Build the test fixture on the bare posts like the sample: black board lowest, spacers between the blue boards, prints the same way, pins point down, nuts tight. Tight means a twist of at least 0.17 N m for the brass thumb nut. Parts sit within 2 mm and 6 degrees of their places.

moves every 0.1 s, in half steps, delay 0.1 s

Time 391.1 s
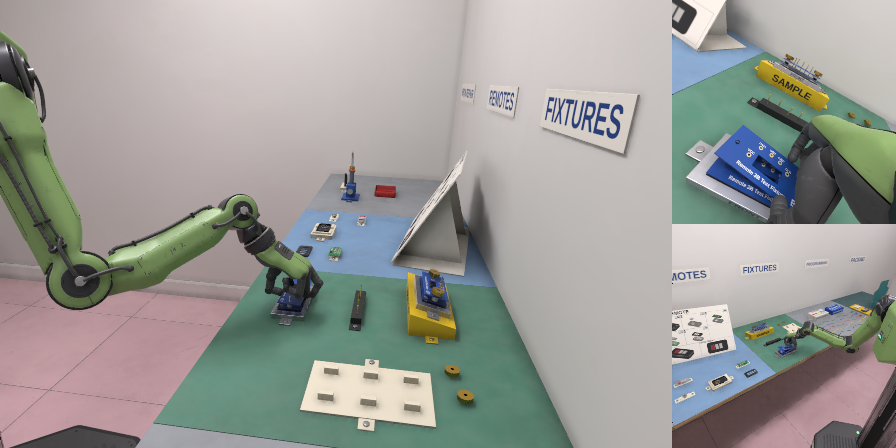C518 R481612462501599513599501485027t516517607i516576608m506544568r490540560e398583416

R500500502500498500500
Rm500500497r500501498
R500498502498496500500
R500498500496494501500t500506498m500501498r500501499
R500498502496494501500
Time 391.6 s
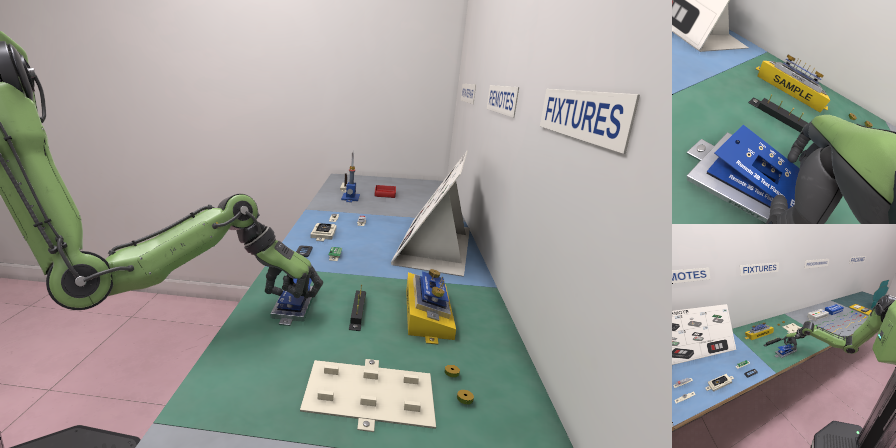C518 R481612462501599511599501487027t516517607i516576608m506544564r490541557e398583416

R498496502496494499500
Rm500501499r500501499
R500496502498496500500
hold
hold
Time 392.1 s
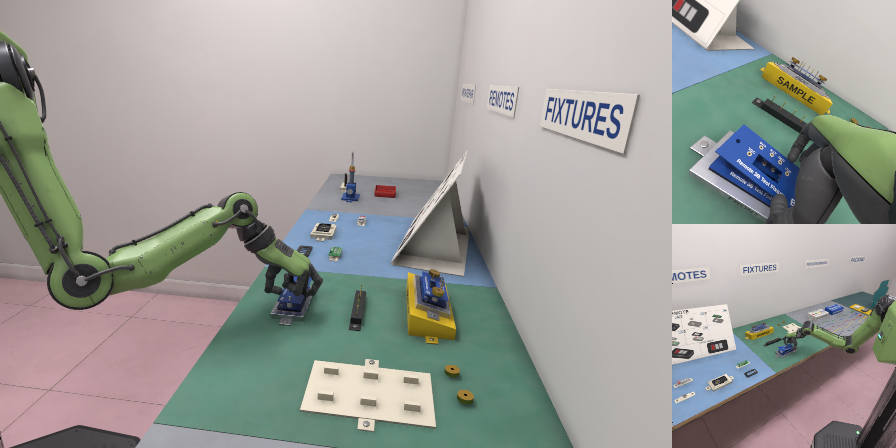C518 R481611462501600509600500491028t517518607i516576608m506545563r490543556e399583416

R500500500500498500500
R500498500498498498500
R500498500498496498500
R500500500498496498500
R498500500498496498500
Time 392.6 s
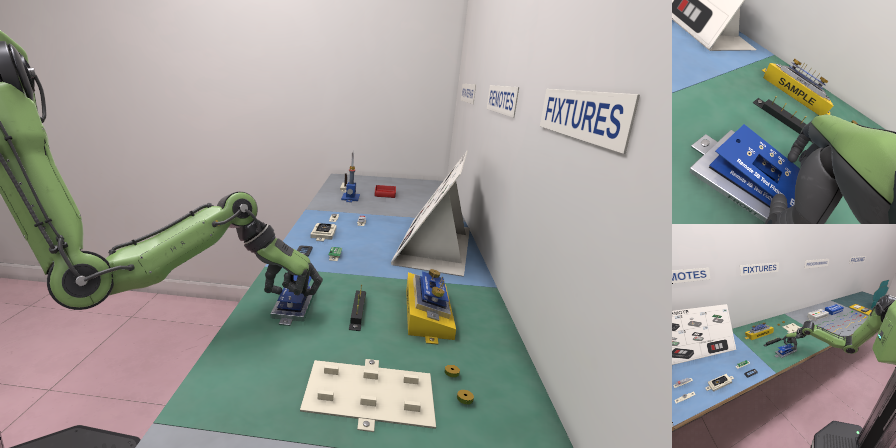C518 R481611462501600508600499493028t517518607i516576608m506545563r490543556e398583416

R498500500498496498500
hold
hold
hold
R500500502498500502500
